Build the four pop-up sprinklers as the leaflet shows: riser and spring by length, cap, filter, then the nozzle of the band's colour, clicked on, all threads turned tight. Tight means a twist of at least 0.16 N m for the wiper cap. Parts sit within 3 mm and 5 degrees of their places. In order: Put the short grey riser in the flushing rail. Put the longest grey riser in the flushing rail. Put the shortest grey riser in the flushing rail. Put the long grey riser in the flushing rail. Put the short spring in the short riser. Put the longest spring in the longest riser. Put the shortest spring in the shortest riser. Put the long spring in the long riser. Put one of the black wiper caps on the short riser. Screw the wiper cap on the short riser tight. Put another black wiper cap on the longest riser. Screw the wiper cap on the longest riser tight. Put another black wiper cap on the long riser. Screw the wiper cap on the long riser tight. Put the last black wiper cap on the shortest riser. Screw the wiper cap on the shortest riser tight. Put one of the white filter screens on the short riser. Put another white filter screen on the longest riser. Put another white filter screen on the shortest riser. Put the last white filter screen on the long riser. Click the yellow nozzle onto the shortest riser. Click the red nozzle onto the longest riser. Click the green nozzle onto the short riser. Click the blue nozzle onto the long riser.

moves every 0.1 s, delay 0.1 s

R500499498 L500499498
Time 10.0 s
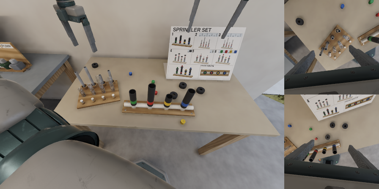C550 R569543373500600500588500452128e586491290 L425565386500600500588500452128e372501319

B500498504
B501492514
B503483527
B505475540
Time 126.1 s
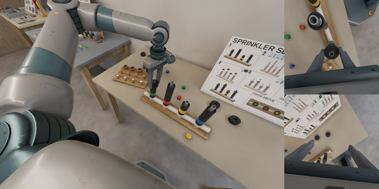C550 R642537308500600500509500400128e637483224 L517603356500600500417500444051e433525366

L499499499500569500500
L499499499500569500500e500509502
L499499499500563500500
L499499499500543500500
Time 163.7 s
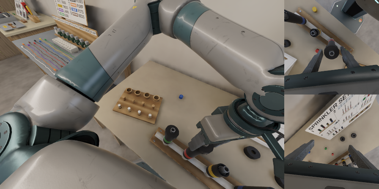C550 R641537309500600500509500400128e636483224 L549591272500600500405500467066e508513345

L498499500500432499500
L498499500500432499500e492473492
L498499499500432500500
L499499499500432500500
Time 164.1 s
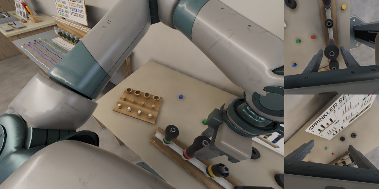C550 R641537309500600500509500400128e636483224 L549591272500600500449500414066e506507343

L499499499500431500500
L499499499500431499500e493472487
L499499500500432499500
L498499499500432499500e493470483
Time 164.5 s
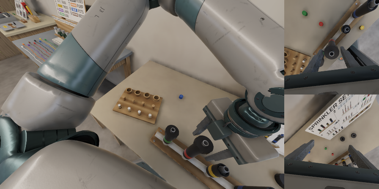C550 R641537309500600500509500400128e636483224 L549591272500600501528501404066e504497338

L498499499499432500500
L498499499499432500500e493469479
L499499500500432500500
L499499500500432500500
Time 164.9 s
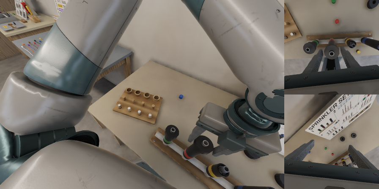C550 R641537309500600500509500400128e636483224 L549591272500600500589500455066e502486332

L499499499500432499500
L499499499500440499500
L499499500500461499500
hold
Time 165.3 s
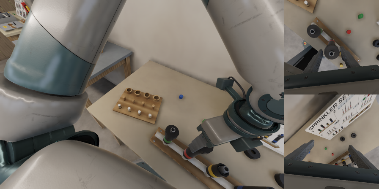C550 R641537309500600500509500400128e636483224 L549591272500600500595500532066e500475322

L498499500500495500500
hold
hold
L499499499500500500478
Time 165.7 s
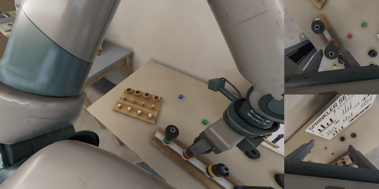C550 R641537309500600500509500400128e636483224 L549591272500600500588500547066e500473320

hold
hold
hold
L498499499500509500493
L498500499500530500504e502514516
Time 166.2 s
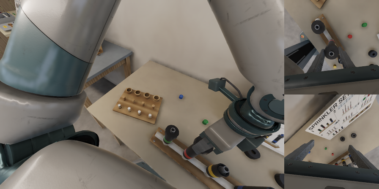C550 R641537309500600500509500400128e636483224 L549591272500600500588500547050e500473320

L498500499500550500500
L498500499500563500500
L498500499499567500500
L498500499499569500500e506536530
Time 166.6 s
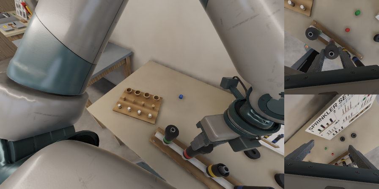C550 R641537309500600500509500400128e636483224 L549591272500600501600500502050e501479326

L498500499499569500500
L498500499500569500500
L498500499500568500500
L498500499500568501500
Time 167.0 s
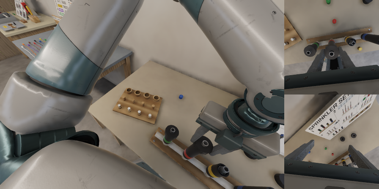C550 R641538309500600500509500400128e636483224 L549591272500600501562500422050e503493337

L498500499500568501500e506532517
L498500499500569501500
L498500499500569500500
L498500499500568500500
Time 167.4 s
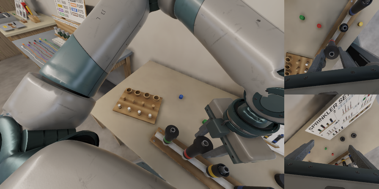C550 R641537309500600500509500400128e636483224 L549591272500600500496500400050e505501341

L498500500500568500500
L498500500500568500500e505526508
L498500500500569500500
L498500500500569500500
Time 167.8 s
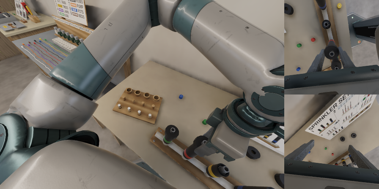C550 R641537309500600500509500400128e636483224 L549591272500600500425500434050e507511344

L498500500500568500500
L498500500500568500500
L498500500500568500500
L498500500501569500500
